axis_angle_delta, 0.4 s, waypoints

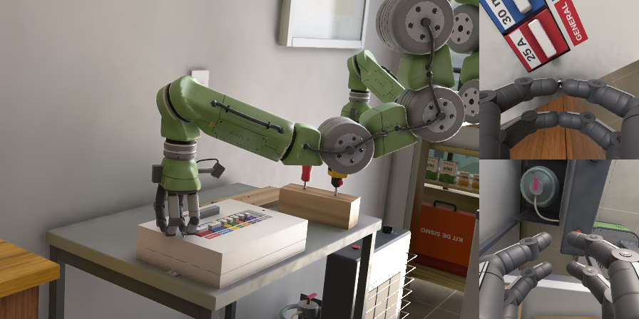R 439 -372 965, 0 0 -100, -98 -18 0, 14, tips 19 -15 146, 18 15 147, -18 15 147, -18 -16 147. L 385 465 914, 0 0 -100, -86 51 0, 3, tips 18 10 130, 18 -9 131, -18 -7 130, -18 6 130. Base. Camera -371 1343 1313, 57 -80 -21, -80 -59 8

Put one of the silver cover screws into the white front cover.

right position: 0.0 -0.1 0.0; gripper: 1.3; thumb: 0.0 0.0 0.0; index: 0.0 -0.1 0.0; middle: 0.0 0.0 0.0; ring: 0.0 0.0 0.0
left position: 0.0 0.0 -0.2; rotation: 0.06 -0.03 -1.00 0.9; gripper: 0.7; thumb: 0.0 0.2 0.0; index: 0.0 -0.3 0.0; middle: 0.0 -0.2 0.0; ring: 0.0 0.2 0.0
base: 0.0 0.0 0.0
